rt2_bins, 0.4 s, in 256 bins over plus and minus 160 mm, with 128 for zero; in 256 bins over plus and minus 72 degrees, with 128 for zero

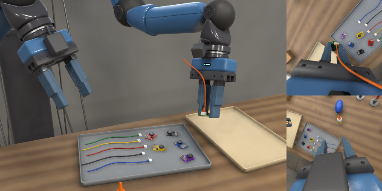R 515 -129 205, 55 16 -82, 17 -98 -8, 50. L 631 151 122, 23 -31 -92, -97 -7 -22, 21. Base. Camera 1019 -391 455, -69 60 -41, 66 75 1

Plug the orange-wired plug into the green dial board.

0 127 122 128 123 127 126 121 132 205 85 151 145 140 255 128 128 128
